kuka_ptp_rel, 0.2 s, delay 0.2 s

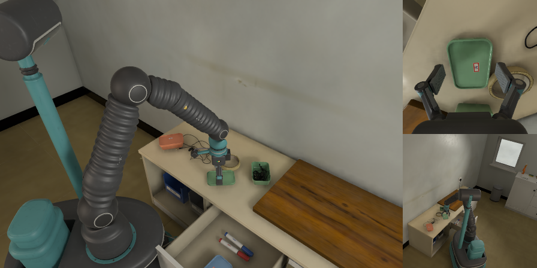R joints -30 21 118 0 40 31, 464 237 423, 0 0 -100, 1 100 0, 89. Torso joints 89. Camera 399 -596 1282, 0 79 -61, 100 -4 -4

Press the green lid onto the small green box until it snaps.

PTP_REL {A1 0.01, A2 0.05, A3 0.18, A4 0.00, A5 -0.22, A6 0.00}
